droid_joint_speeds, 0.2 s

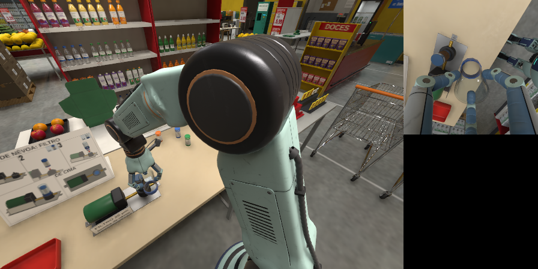R joints -18 13 108 -2 53 -154, 422 136 223, 1 0 -100, -99 11 -1, 47, tips 0 -31 146, 29 16 146, -26 16 146. Torso joints 306. Base. Camera 37 159 718, 61 -45 -65, -59 -80 0

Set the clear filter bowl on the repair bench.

[-0.01, 0.08, 0.52, -0.06, -0.61, 0.25, 0.77, 0.000, 0.000, 0.000, 0.000, 0.000, 0.000, 0.000, 0.000, 0.000, 0.000, 0.000, 0.000, 0.00]
